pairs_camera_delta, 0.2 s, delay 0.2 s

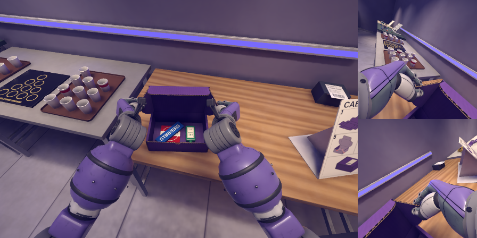R 139 -49 576, -31 -25 92, 93 -29 24, 0, tips 17 39 124, 24 50 126, 4 53 124, -13 47 121. L -143 -58 583, 37 -23 90, 90 35 -28, 0, tips 17 -37 124, 26 -48 125, 4 -51 124, -12 -49 121. Base. Head 0 49. Camera 589, 0 -65 -76

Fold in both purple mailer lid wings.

R: position x=-16 y=+7 z=-3 rotation rx=+2.6 ry=+0.4 rz=+2.5 thumb thumb_x=+1 thumb_y=+25 thumb_z=-12 index index_x=-4 index_y=-19 index_z=-9 middle middle_x=+0 middle_y=-6 middle_z=-3 ring ring_x=+0 ring_y=+1 ring_z=+1 | L: position x=+17 y=+8 z=-5 rotation rx=+2.5 ry=-0.2 rz=-2.7 thumb thumb_x=+1 thumb_y=-27 thumb_z=-12 index index_x=-7 index_y=+17 index_z=-8 middle middle_x=+0 middle_y=+4 middle_z=-2 ring ring_x=+0 ring_y=+0 ring_z=+0 | base forward=+0 left=+0 turn_left=+0.0 | head pan=+0.1 tilt=+0.0
